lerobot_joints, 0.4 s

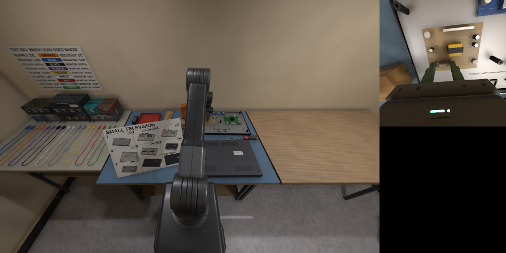R joints 5 66 58 1 56 -4, 697 -125 45, 1 1 -100, -3 -100 -1, 38. Torso joints 513. Base. Head 0 45. Camera -85 -1 757, 71 0 -71, 0 -100 0
{"j1.pos": 5.5, "j2.pos": 66.0, "j3.pos": 58.0, "j4.pos": 0.5, "j5.pos": 55.5, "j6.pos": -4.0, "grip.pos": 35, "t1.pos": 512.7, "forward.pos": 0.0, "left.pos": 0.0, "turn_left.pos": 0.0, "pan.pos": 0.1, "tilt.pos": 45.0}

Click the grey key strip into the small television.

{"j1.pos": 3.5, "j2.pos": 58.8, "j3.pos": 62.2, "j4.pos": 0.0, "j5.pos": 58.6, "j6.pos": -5.4, "grip.pos": 37, "t1.pos": 512.7, "forward.pos": 0.0, "left.pos": 0.0, "turn_left.pos": 0.0, "pan.pos": 0.0, "tilt.pos": 45.0}
